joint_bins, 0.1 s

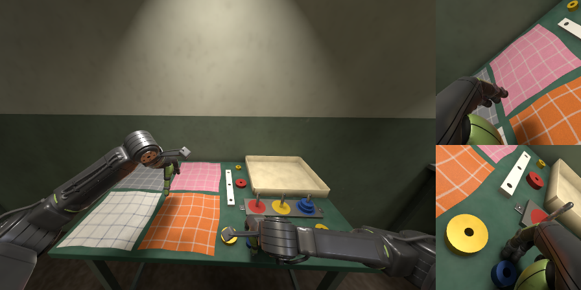R joints 69 39 -81 131 -142 95 -94, 410 -94 815, 0 1 -100, 100 1 0, 43, tips 15 18 125, 24 76 125, 6 76 125, -10 40 66, -21 39 60. L joints 73 41 -51 107 53 -98 49, 535 190 952, 0 0 -100, -100 0 0, 96, tips 15 12 123, 21 -106 124, 4 -106 125, -13 -107 122, -28 -104 102. Torso joints 309. Base. Camera 114 4 1310, 90 3 -44, 4 -100 0

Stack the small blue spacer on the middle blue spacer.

128 128 128 128 128 128 128 99 128 132 128 128 125 128 128 124 128 128 128 128 128 128 128 128 128 128 128 128 128 128 255 128 128 128 128 128 128 128 128 128 128 128 128 128 128 128 128 128 128 128
